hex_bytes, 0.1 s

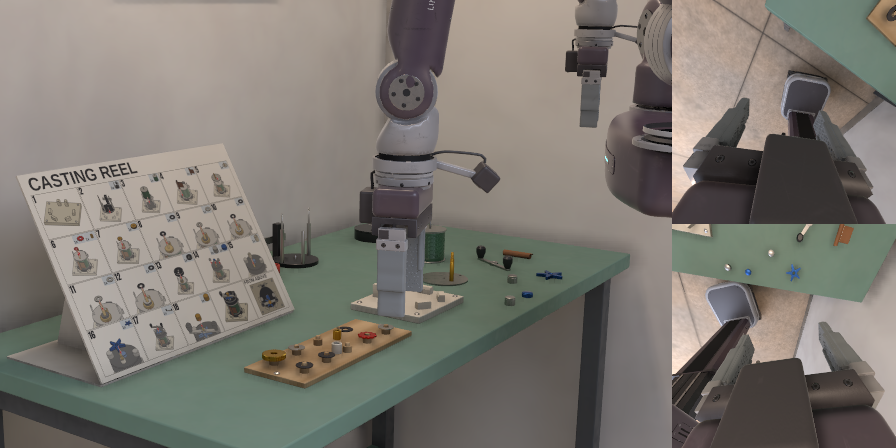R 445 193 1812, 0 100 0, 26 0 97, 94. L 76 314 1108, 0 100 0, 26 0 97, 94. Base. Camera 1348, 0 21 98, 100 -1 0

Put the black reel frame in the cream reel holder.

7EA7F37F77FC8078000007ED7F47FC7FC80780000087A7AB800
